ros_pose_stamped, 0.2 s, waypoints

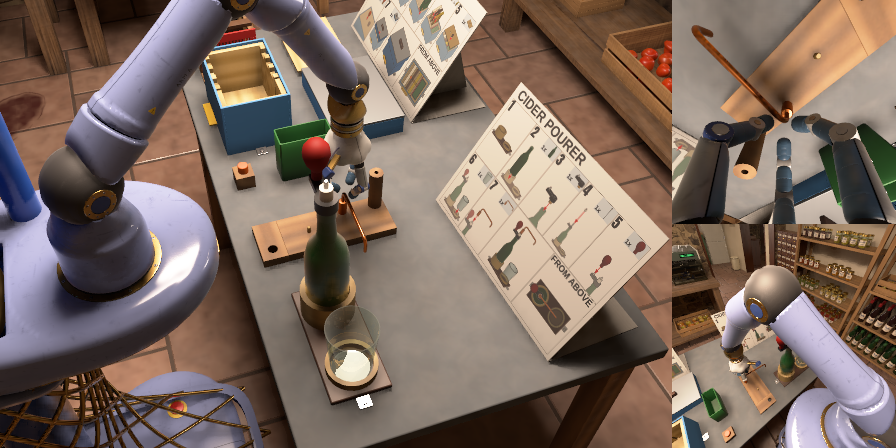R 505 158 94, 0 0 -100, -31 95 0, 23, tips 0 -22 145, 16 9 145, -16 9 145. Base. Camera 167 -788 1107, 21 63 -75, 95 -32 0
pose: {position: {x: 0.5053, y: 0.1580, z: 0.0943}, orientation: {x: -0.158, y: 0.987, z: -0.001, w: 0.000}}
gripper: {position: 0.0233}
thumb: {thumb_x: 0.0000, thumb_y: -0.0216, thumb_z: 0.1454}
index: {index_x: 0.0159, index_y: 0.0092, index_z: 0.1447}
middle: {middle_x: -0.0165, middle_y: 0.0095, middle_z: 0.1446}
base: {forward: 0.0000, left: 0.0000, turn_left: 0.000}

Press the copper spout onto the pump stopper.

pose: {position: {x: 0.5051, y: 0.1572, z: 0.0740}, orientation: {x: -0.158, y: 0.988, z: -0.001, w: 0.002}}
gripper: {position: 0.0313}
thumb: {thumb_x: 0.0000, thumb_y: -0.0238, thumb_z: 0.1463}
index: {index_x: 0.0210, index_y: 0.0123, index_z: 0.1467}
middle: {middle_x: -0.0207, middle_y: 0.0116, middle_z: 0.1465}
base: {forward: 0.0001, left: 0.0000, turn_left: 0.000}
